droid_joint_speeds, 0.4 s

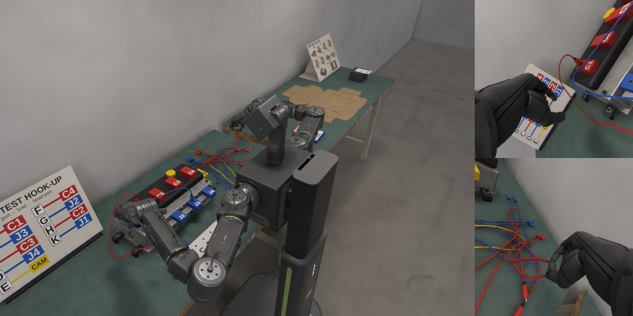R joints 87 83 -87 97 103 -48 -20, 525 -407 151, 11 5 -99, 88 46 12, 0, tips 15 32 91, 16 44 91, 6 38 52, -9 36 47, -18 35 43. L joints 87 117 -74 132 90 -47 -1, 379 428 237, 30 12 -95, -92 29 -26, 15, tips 12 -20 105, 13 -59 105, 5 -36 62, -8 -34 55, -18 -33 50. Torso joints 655. Base. Camera -448 920 1137, 48 -66 -58, -81 -59 1

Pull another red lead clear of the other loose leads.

[-0.26, 0.31, -0.14, 0.10, 0.19, 0.13, -0.46, 0.99, 0.000, 0.000, 0.000, 0.000, 0.000, 0.000, 0.000, 0.000, 0.000, 0.000, 0.000, 0.000, 0.000, 0.000, 0.000, 0.00, 0.00, 0.00, 0.00, 0.00, 0.00, 0.00, 0.82, 0.000, 0.000, 0.000, 0.000, 0.000, 0.000, 0.000, 0.000, 0.000, 0.000, 0.000, 0.000, 0.000, 0.000, 0.000, 0.000, 0.000, 0.000, 0.000]
